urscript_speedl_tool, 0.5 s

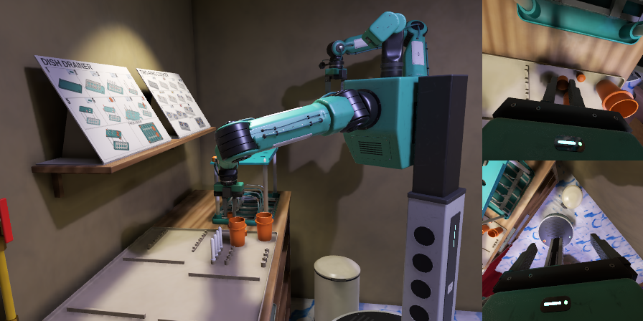R 443 21 1629, 0 100 0, 75 0 66, 110. L -61 456 1277, 0 100 0, 98 0 -19, 24. Base. Camera 546, -1 19 98, 100 4 0

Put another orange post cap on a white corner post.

speedl(in_tool([0.000, 0.000, 0.000, 0.00, 0.00, 0.00]), a=5) # right
rq_move(0) # right
speedl(in_tool([0.064, 0.038, -0.234, 0.00, 0.00, 0.00]), a=5) # left
rq_move(225) # left
set_base([0.000, 0.000, 0.000])
